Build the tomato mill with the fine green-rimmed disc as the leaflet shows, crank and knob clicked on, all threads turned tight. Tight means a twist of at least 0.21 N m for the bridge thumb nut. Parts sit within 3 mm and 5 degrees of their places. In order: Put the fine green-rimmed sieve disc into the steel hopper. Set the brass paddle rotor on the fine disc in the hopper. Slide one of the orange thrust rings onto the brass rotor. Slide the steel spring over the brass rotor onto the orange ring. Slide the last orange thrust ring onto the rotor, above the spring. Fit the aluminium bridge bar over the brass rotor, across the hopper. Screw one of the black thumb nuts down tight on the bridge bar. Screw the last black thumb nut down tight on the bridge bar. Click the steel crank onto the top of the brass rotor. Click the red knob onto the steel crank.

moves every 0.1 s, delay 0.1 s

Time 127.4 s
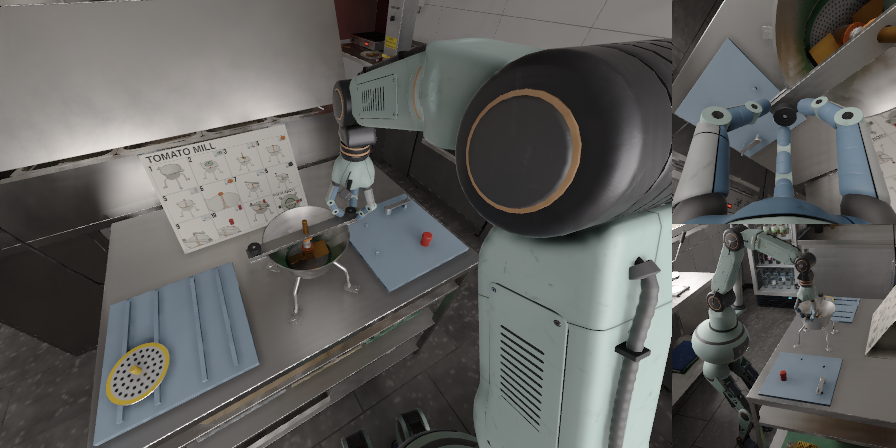C545 R512603364500600500415500552036t500474646i522514646m478513647e538518284

R500500500500444500500
R500500500500444500500
R500500500500444500500
R500500500500445501500
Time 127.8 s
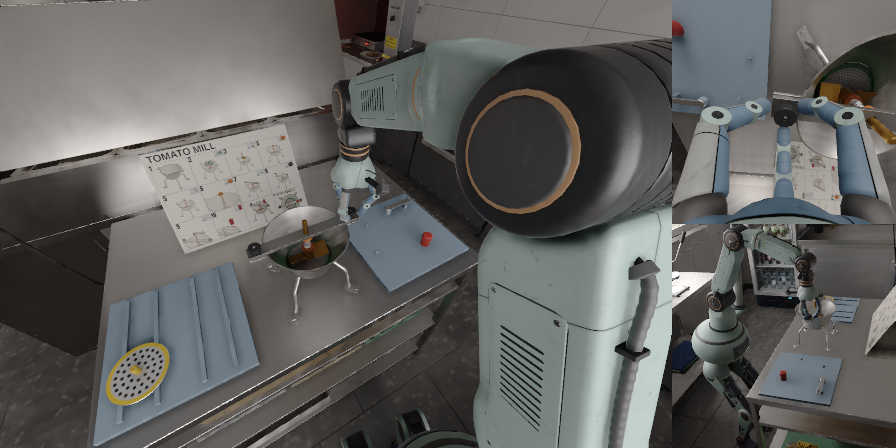C545 R512603364500600500404500471036t500474646i522514646m478513647e538518284

R500500500500444501500
R500500500500444500500
R500500500500444500500
R500500500500448500500
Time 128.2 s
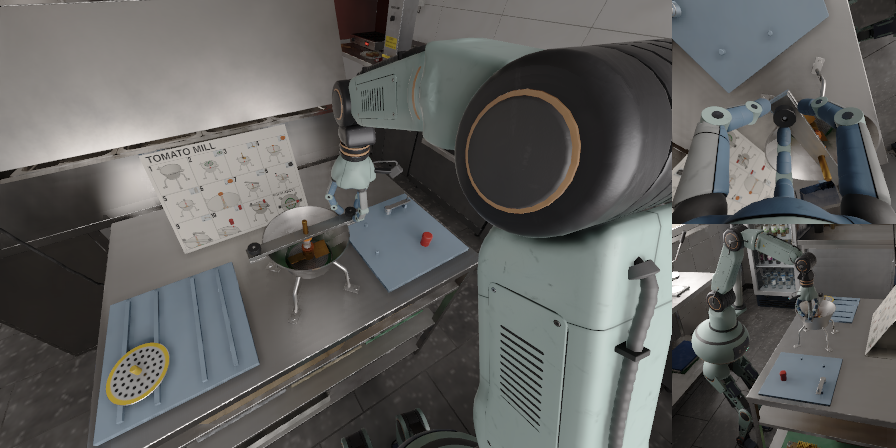C545 R512603364500600500459500409036t500474646i522514646m478513647e538518284

R500500500500468500500
R500500500500488500500
hold
hold
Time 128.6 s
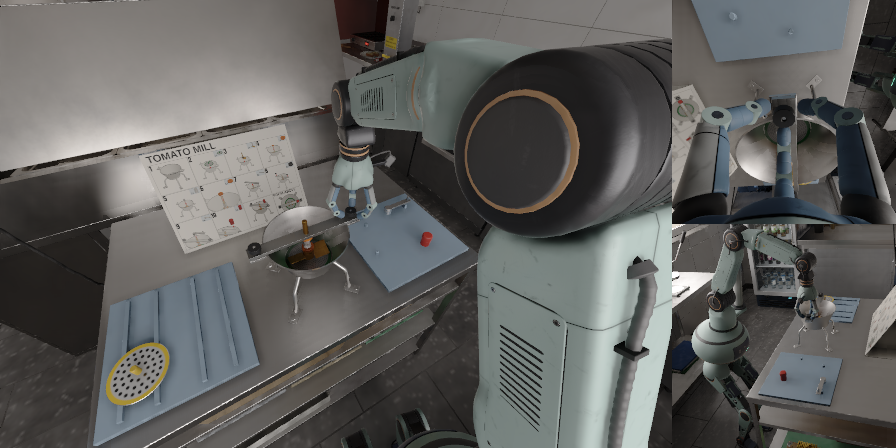C545 R512603364500600500487500401036t500474646i522514646m478513647e538518284

R500500500500502500500t500504501i497498501m505497500
hold
R500500500500502500500t500505500i496497500m505497500
R500500500500504500500t500506500i495497500m505497500
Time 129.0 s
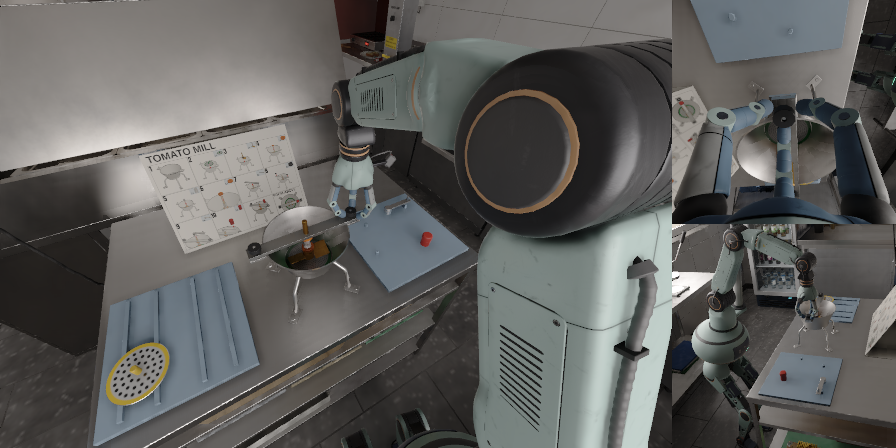C545 R512603364500600500485500401028t500478647i520512647m481511647e538518284

R500500500500508500500t500506500i495497500m501500500
R500500500500514500500t500501500i495497500m500500499
R500500500500531500500t500503499i498499499m504497498
R500501500500547500500t500508496i491495495m512492494
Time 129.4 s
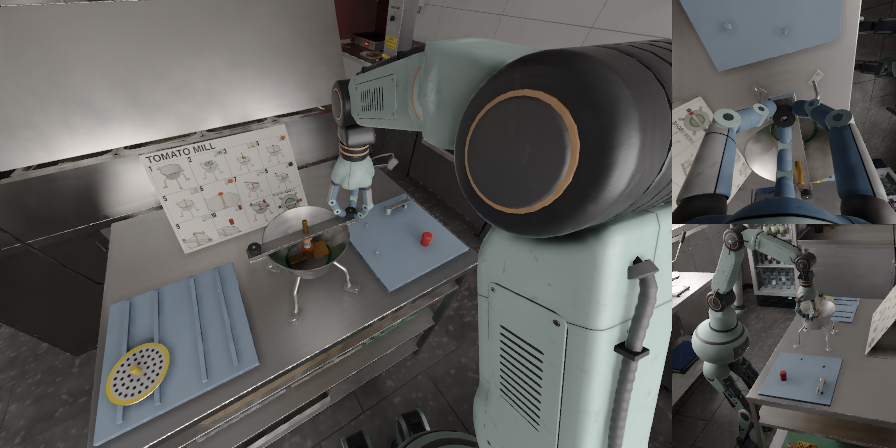C545 R512603364500600500458500409024t500481647i517509648m482511647e538518284

R500501500500553500500t500514494i484492491m518488491
R500500500500555499500t500517491i478490487m523485486
R500500500500555499500m522485487
R500500501500556500500m521485487
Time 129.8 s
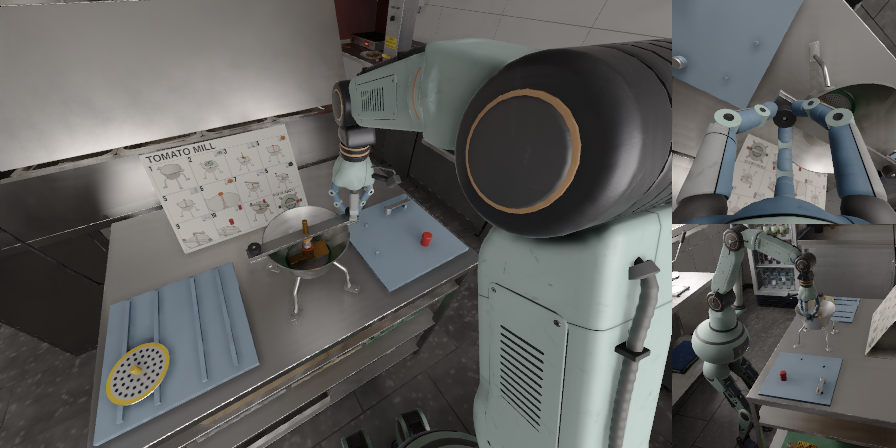C545 R512604364500600500405500469020t500483646i517508646m484511647e538518284

R500499501500555500500i478492488
R500499501500556499500
R500499501500556499500
R500499501500555500500
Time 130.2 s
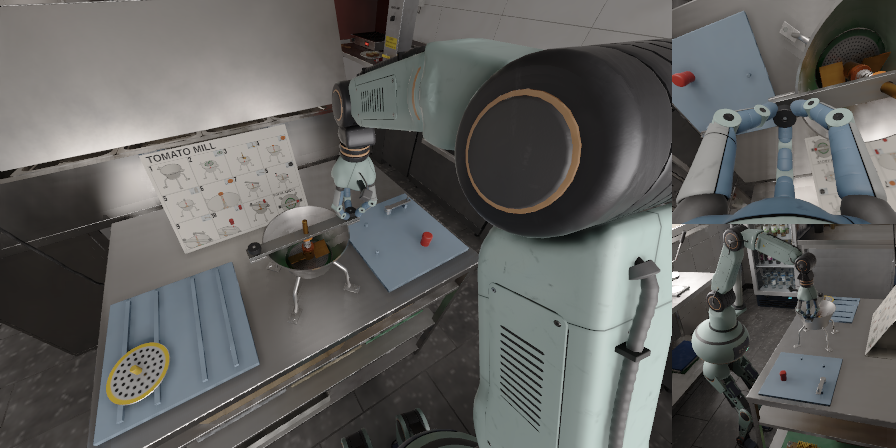C545 R512604364500600500413500550020t500483646i517508646m484511647e538518284

R500499502500556500500t500515492i477493487m520484487
R501499502500556499500
R501499501500555499500
R501499501500555499500
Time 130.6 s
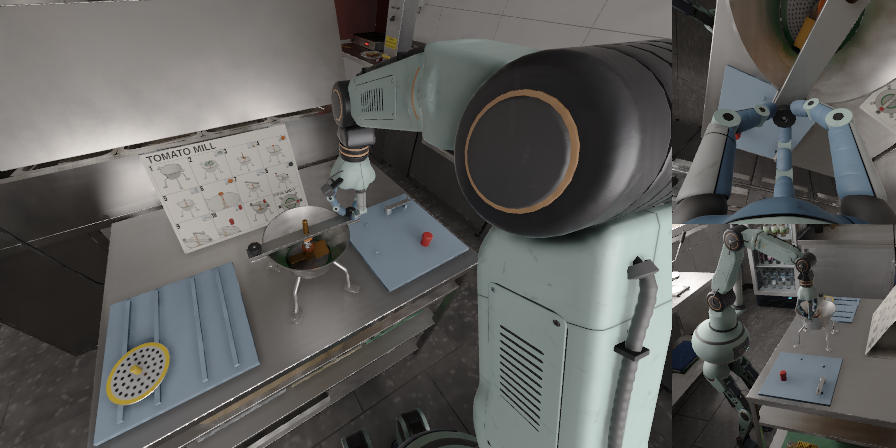C545 R512604364500600500479500598020t500483646i516508646m484510647e538518284

R502499501500556500500t500516492i477494488
R502499501501556500500
R502499501500556499500
R502499501500556499500
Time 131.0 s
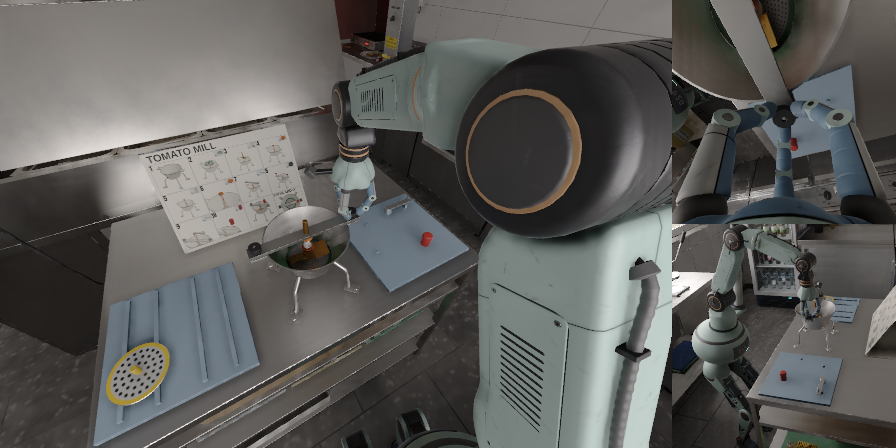C545 R512604364500600500560500580020t500483646i516508646m484510647e538518284

R502499500500556499500
R502499500500555500500
R502499500500556500500
R502499499500555499500
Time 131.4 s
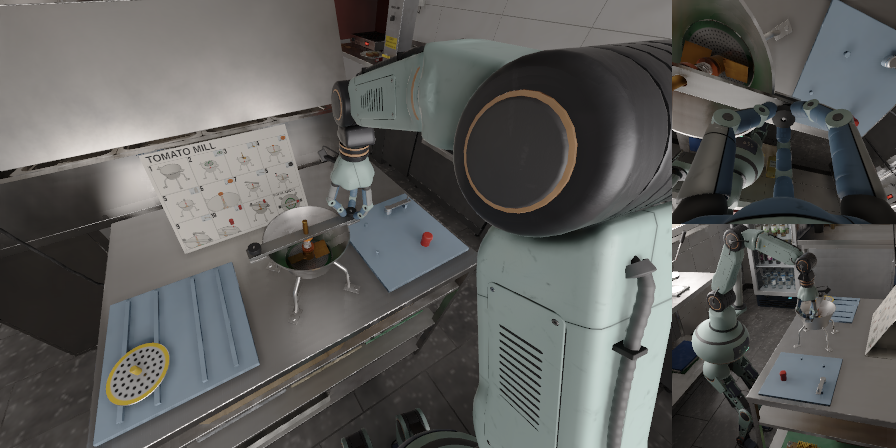C545 R512604364500600500600500509020t500482646i515508646m483509647e538518284

R502499499500556499500
R502499499500556499500i478495489
R501499499500556499500
R501499499500552499500
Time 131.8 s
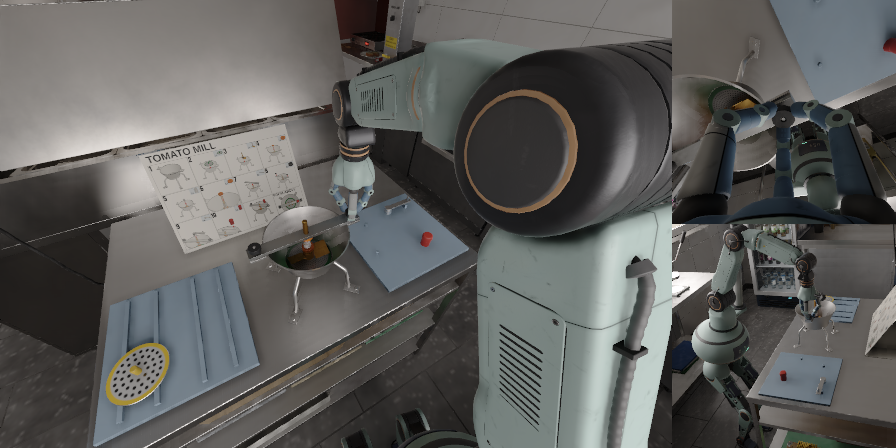C545 R512604364500600500566500425020t500483646i514509646m482509647e538518284

R501499499500532500500
R500499499500512500500
hold
hold
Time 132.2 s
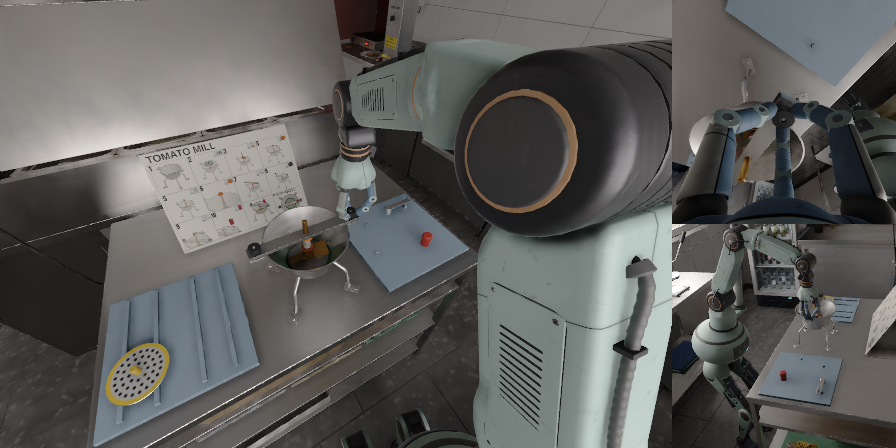C545 R512604364500600500549500413020t500483646i514509646m482509647e538518284

R500499499500498500500t500512494i485494492m518490491
R500499499500497500500t500504499i495498498m506497498
R500499499500493500500t500499500i501501500m499500500
R500499499500487500500t500497500i503502500m498502500
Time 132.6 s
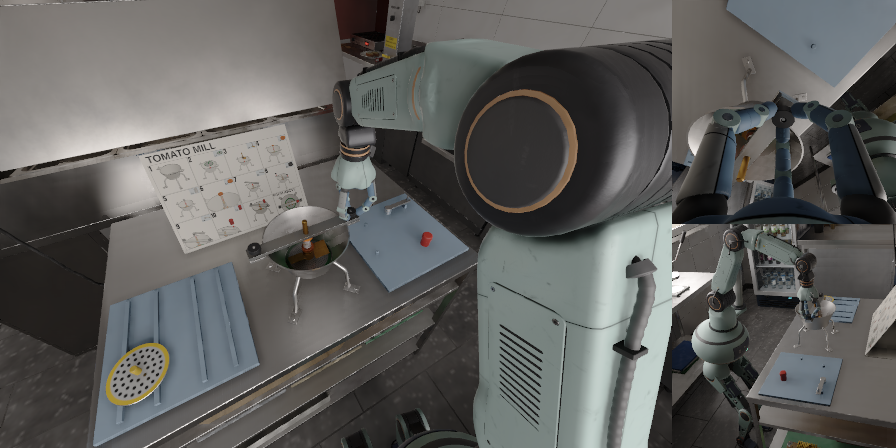C545 R512604364500600500554500416022t500481647i515510646m480509648e538518284

R499499499500470500500t500496499i504503499m496503499
R499500499500453500500t500493499i506503500m496504499
R500500500500445500500t500494499m498503499
R501500500500444501500t500497500i504501501
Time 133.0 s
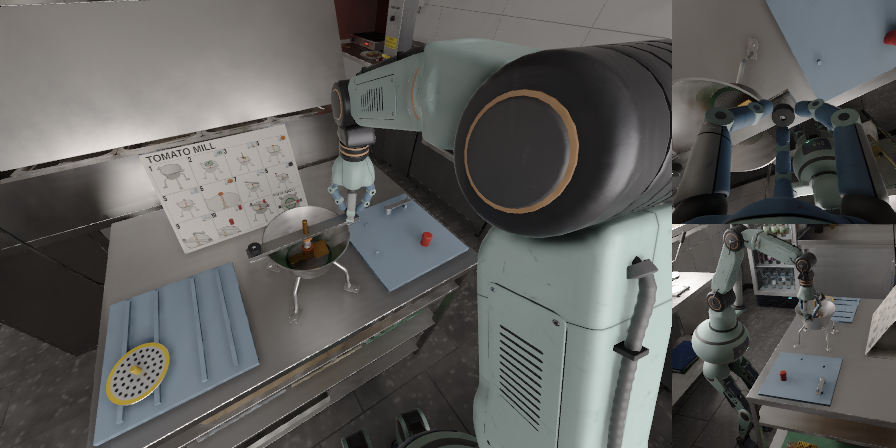C545 R512603364500600500593500463035t500474646i520513646m477512647e538518284

R500500500500444501500
R500500500500444501500
R500500500500445500500
R500500500500445500500
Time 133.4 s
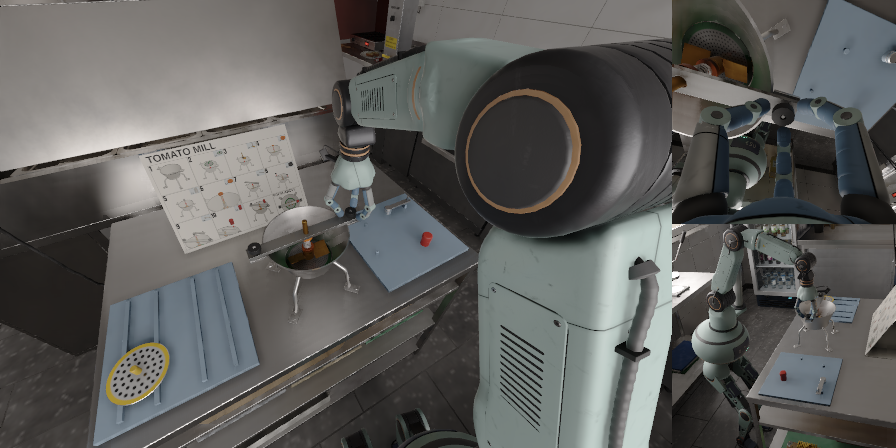C545 R512603364500600500589500545036t500474646i522513647m477513646e538518284

R500500500500444501500
R500500500500444501500
R500500500500444500500
R500500500500444500500
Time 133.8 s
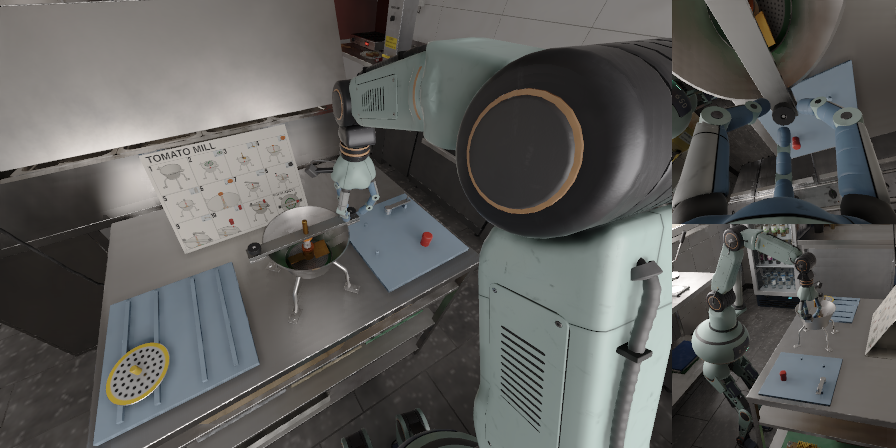C545 R512603364500600501526499597036t500474646i522513647m477513646e538518284

R500500500500443500500
R500500500500443500500
R500500500499444500500
R500500500499444500500
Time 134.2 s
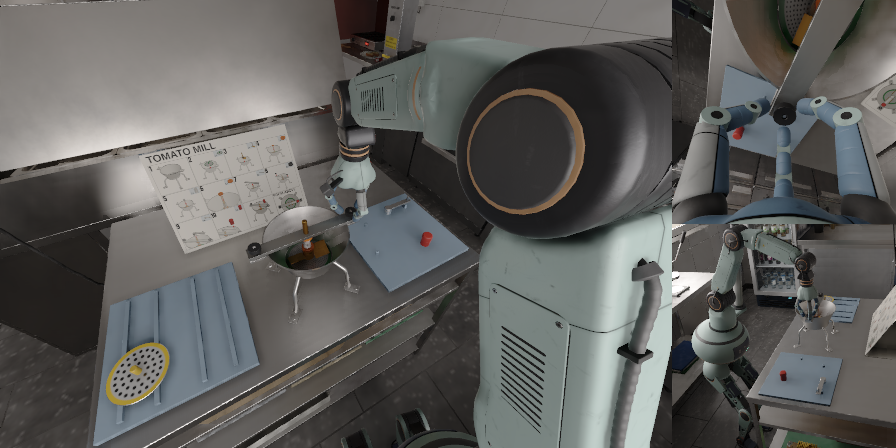C545 R512603364500600500444500583036t500474646i522513647m477513646e538518284

R500501500500444501500
R500500500500444501500
R500500500500444500500
R500500500500444500500
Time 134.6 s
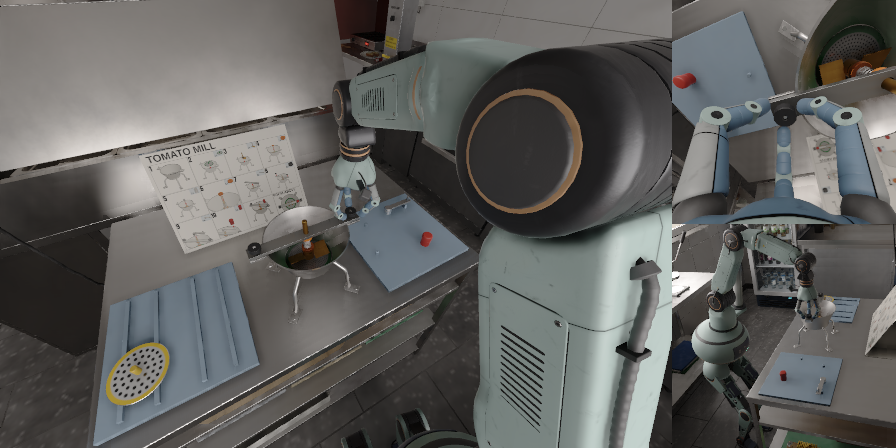C545 R512603364500600500401500513036t500474646i522513647m477513646e538518284

R500500500500444500500
R500500500500444501500
R500500500500443501500
R500500500500444500500
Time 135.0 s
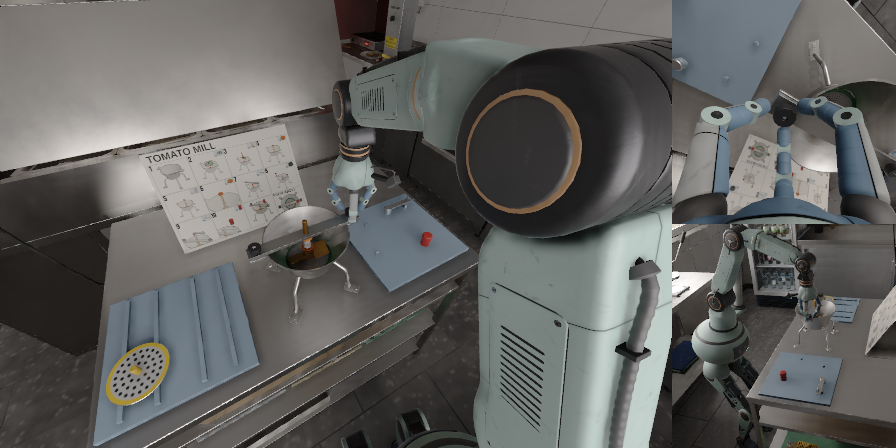C545 R512604364500600500425500434036t500474646i522513647m477513646e538518284

R500500500500444500500
R500500500500448500500
R500500500500468500500
R500500500500489500500
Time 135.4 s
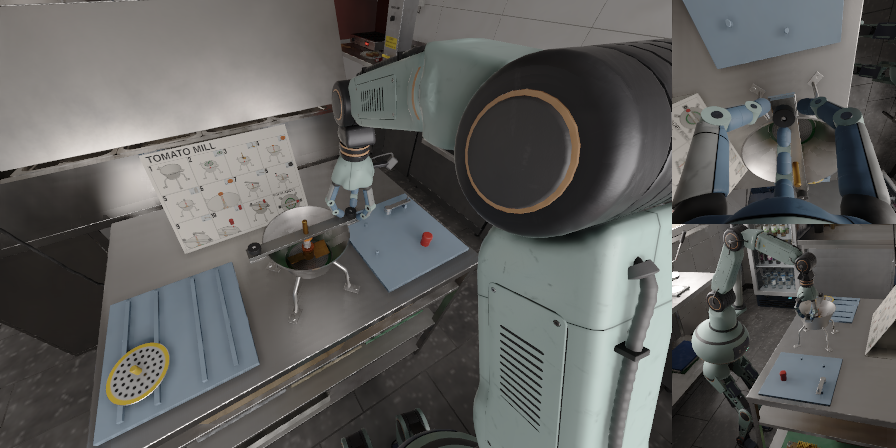C545 R512603364500600500485500401036t500474646i522513647m477513646e538518284

hold
hold
R500500500500501500500t500504500i496497500m504498500
R500500500500502500500
R500500500500503500500t500504500i496497500
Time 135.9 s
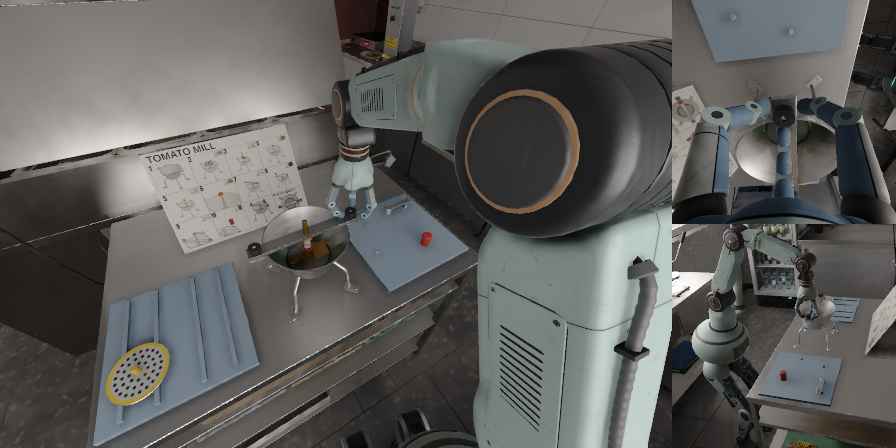C545 R512604364500600500486500401032t500476646i521512647m479512646e538518284

R500500500500504500500t500504500i495497500m504498500
R500500500500507500500t500504500i495498500m504498500
R500500500500514500500t500504500i495498500m504498500
R500500500500531500500t500499500i498499499m501499499
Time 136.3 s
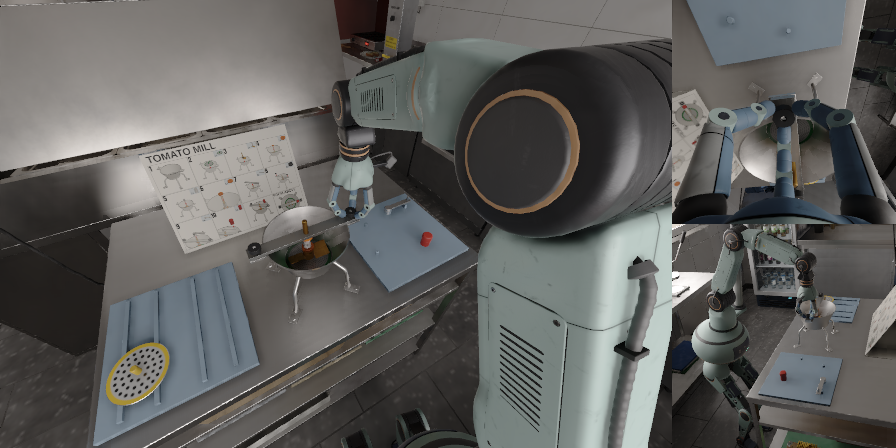C545 R512603364500600500477500403024t500480646i517509647m482511647e538518284

R500500500500547500500t500505498i490495495m508494496
R500500500500555500500t500511494i483492490m515489491
R500500501500556499500t500515493i478489487m520487488
R500500501500555499500
